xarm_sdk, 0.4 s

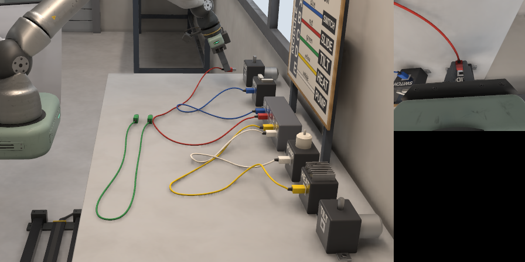R 675 338 61, 40 0 -92, 0 100 0, 16. Base. Camera 410 -1608 643, 8 92 -39, 100 -8 3
arm.set_servo_cartesian([674.7, 337.7, 61.3, 179.9, 23.6, 179.8])
arm.set_gripper_position(122)
base.move(0.0, 0.0, 0.0)

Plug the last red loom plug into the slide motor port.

arm.set_servo_cartesian([690.5, 339.5, 51.4, 179.6, 23.7, 179.7])
arm.set_gripper_position(0)
base.move(0.0, -0.1, 0.0)
